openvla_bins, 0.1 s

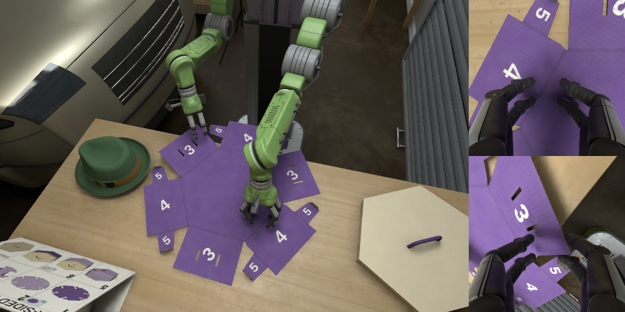R -134 -96 1059, 17 80 58, -28 -53 80, 41, tips 19 -27 147, 18 30 147, -18 27 147, -18 -27 147. L 83 194 875, 6 79 61, -95 -15 29, 38, tips 18 27 147, 18 -27 147, -18 -27 147, -18 26 146. Base. Camera 868, -6 -55 -83

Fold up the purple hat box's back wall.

132 125 119 129 119 116 54 128 128 128 128 127 128 128 128 128 128 128 128 128 128 128 128 128 128 77 128 128 128 128 128 128 128 128 128 128 128 128 128 128 128
